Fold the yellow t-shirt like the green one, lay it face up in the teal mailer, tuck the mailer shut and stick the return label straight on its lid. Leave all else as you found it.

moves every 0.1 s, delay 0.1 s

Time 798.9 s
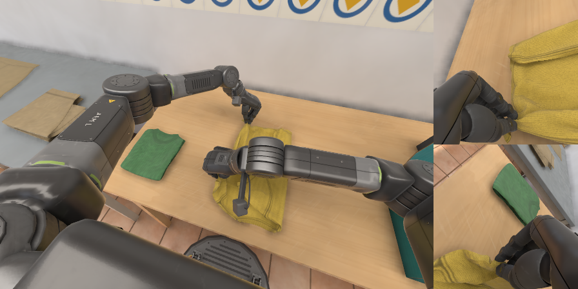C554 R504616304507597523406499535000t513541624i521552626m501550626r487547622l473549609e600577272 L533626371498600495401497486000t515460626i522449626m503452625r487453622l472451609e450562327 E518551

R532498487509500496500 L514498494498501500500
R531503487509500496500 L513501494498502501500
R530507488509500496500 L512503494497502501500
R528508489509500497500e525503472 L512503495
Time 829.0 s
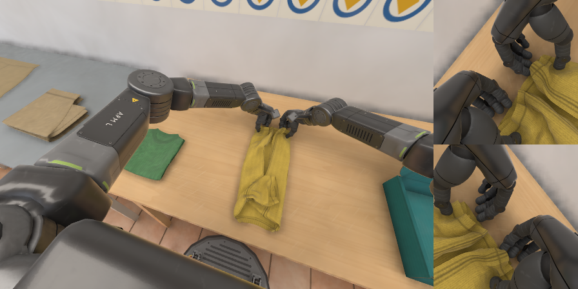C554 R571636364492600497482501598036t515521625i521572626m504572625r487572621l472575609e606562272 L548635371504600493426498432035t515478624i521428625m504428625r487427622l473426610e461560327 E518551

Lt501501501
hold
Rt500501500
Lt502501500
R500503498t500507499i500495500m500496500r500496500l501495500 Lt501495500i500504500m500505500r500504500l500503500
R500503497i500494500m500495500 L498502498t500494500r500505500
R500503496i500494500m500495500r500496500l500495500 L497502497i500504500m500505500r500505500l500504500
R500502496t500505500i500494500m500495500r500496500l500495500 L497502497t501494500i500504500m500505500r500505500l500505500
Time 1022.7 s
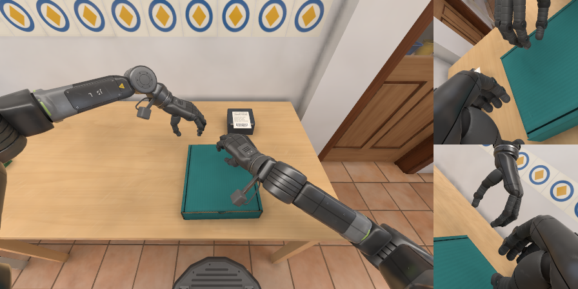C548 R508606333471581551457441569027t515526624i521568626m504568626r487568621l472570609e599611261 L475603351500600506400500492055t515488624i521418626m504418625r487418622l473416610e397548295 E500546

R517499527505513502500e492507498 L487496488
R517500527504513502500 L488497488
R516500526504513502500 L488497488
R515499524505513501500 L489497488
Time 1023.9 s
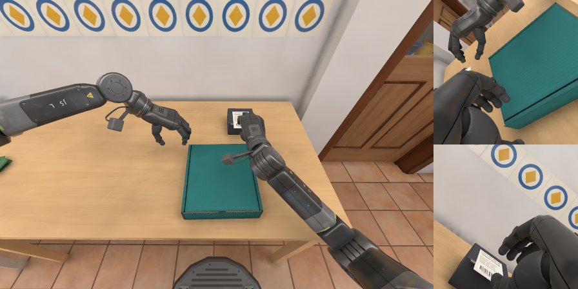C548 R525608364493571571492429570027t515526624i521568626m504568626r487568621l472570609e585619263 L465601340500600506400500492055t515488624i521418626m504418625r487418622l473416610e385547285 E500546

R506510515501504501500 L498500493
R506510513501504501500 L499500493
R504510512502503501500 L499500494
R504509511501503500500 L499500495
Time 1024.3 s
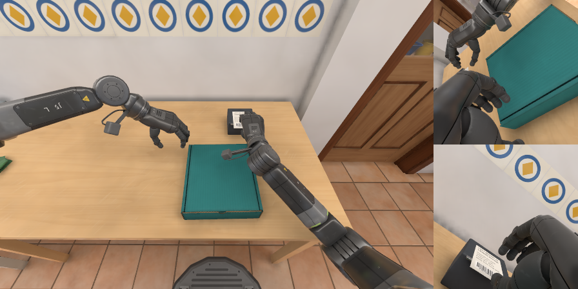C548 R527612371496569572496428569027t515526624i521568626m504568626r487568621l472570609e581620263 L464602338500600506400500492055t515488624i521418626m504418625r487418622l473416610e384548283 E500546

R503508510501503500500 L500501496
R503507509 L500501496
R502505505501501501500
hold
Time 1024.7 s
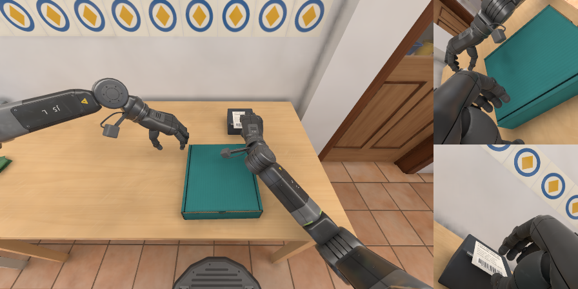C548 R528616375498568573499427568027t515526624i521568626m504568626r487568621l472570609e578621264 L463603336500600505400500492055t515488624i521418626m504418625r487418622l473416610e383548282 E500546

hold
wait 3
R502498499 L502499499
L503499499
hold
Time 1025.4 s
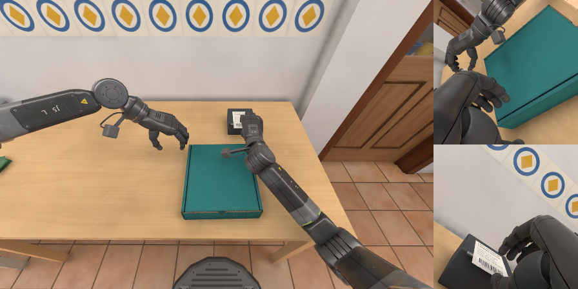C548 R528616375498568573499427568027t515526624i521568626m504568626r487568621l472570609e578621263 L464603336500600505400500492055t515488624i521418626m504418625r487418622l473416610e383548282 E500546

hold
hold
R500502501500501500500
R500506502
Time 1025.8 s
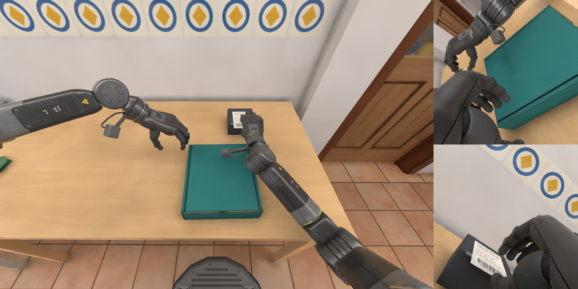C548 R528616375498568573499427568027t515526624i521568626m504568626r487568621l472570609e578621264 L464603337500600505400500492055t515488624i521418626m504418625r487418622l473416610e384548283 E500546

R500508503500501499500
R501508504500501499500
R501507505500501500500
R501505507
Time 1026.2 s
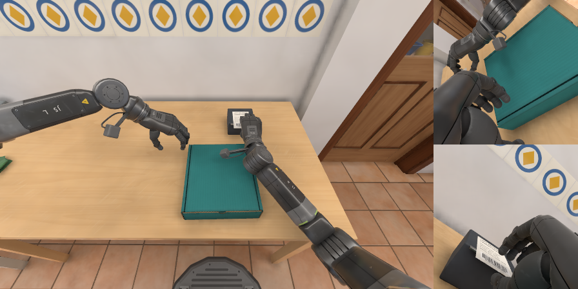C548 R528620377500568573500427568027t515526624i521568626m504568626r487568621l472570609e576622264 L464603336500600505400500492055t515488624i521418626m504418625r487418622l473416610e384548283 E500546

R501503509500501500500
R501502511
R501501511
R501499510
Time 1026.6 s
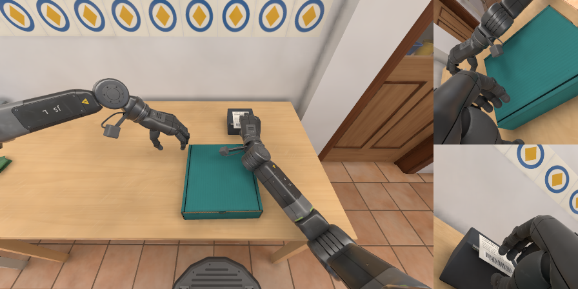C548 R528621381501569573500427569027t515526624i521568626m504568626r487568621l472570609e573621266 L464603336500600505400500492055t515488624i521418626m504418625r487418622l473416610e384548282 E500546

R501499508e500496507
R501499506
R501499504
hold
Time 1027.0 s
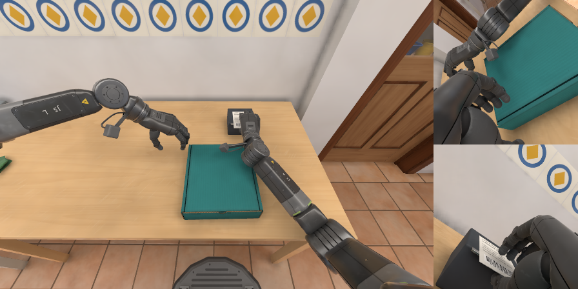C548 R528621385501569573500427569027t515526624i521568626m504568626r487568621l472570609e573619269 L464603336500600505400500492055t515488624i521418626m504418625r487418622l473416610e383548282 E500546

hold
hold
R501499497t500505500i500494500m500494500r500495500l500495500
R501498496
R501498496501500500500t500505500i500494500m500494500r500495500l500495500
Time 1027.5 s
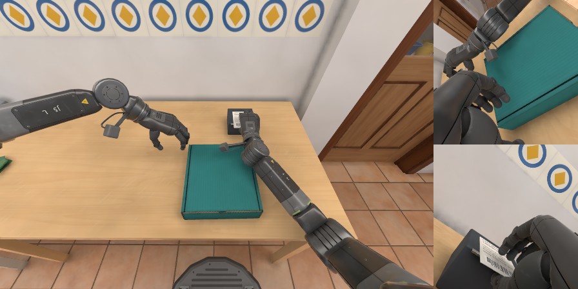C548 R528621384501569573500427569021t515529624i521564626m504564626r487565621l472567609e573620268 L464603336500600505400500492055t515488624i521418626m504418625r487418622l473416610e384548282 E500546

R501498497t500504500i500494500m500494500r500495500l500495500
R501499497t500504500i500494500m500494500r500495500l500495500
R501498497t500504500i500493499m500494499r500495500l500495500
R501498496t500504500i500493499m500494499r500495500l500495500
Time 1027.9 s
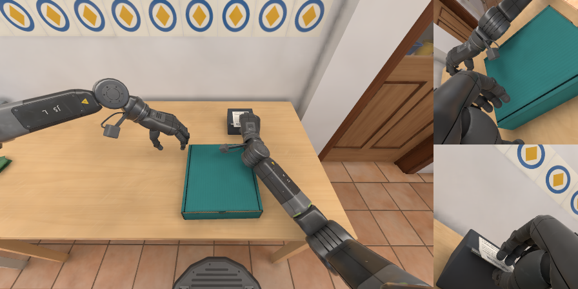C548 R528621383501568573500427568008t515534624i521557626m504557626r487559622l472561609e573620267 L464603336500600505400500492055t515488624i521418626m504418625r487418622l473416610e384548282 E500546

R501498496500499501500t500504500i500495500m500495500r500495500l500495500
R500498497t500505500i501500500m500496500r500495500l501495500
R500498496t500506500m500500499r500496500
Rt500504499i500495499m500498499r500494500l500494500
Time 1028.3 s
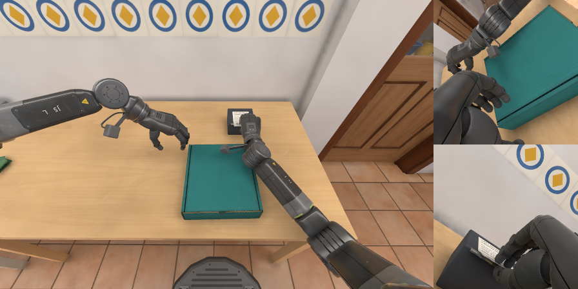C548 R528620382500568573500427568002t515537625i521554626m504554626r487553622l472554609e574620267 L464603336500600505400500492055t515488624i521418626m504418625r487418622l473416610e383548282 E500546

Rt501507497i499492498m500495498l500495500
R501500499t501511495i498489496m500493497r501496498
Rt501513495r501495498
Rt501512496r501496498
